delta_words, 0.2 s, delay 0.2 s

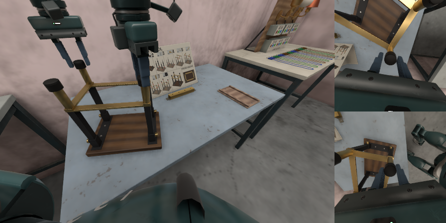R -66 136 282, 0 100 0, 52 0 -86, 31. L -302 133 400, 0 100 0, -91 0 -41, 39. Base. Head 8 42. Camera 441, 0 67 74, 100 0 0

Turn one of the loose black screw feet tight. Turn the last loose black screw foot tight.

R right 2 cw 1 close 5 L up 1 ccw 57 B500500500
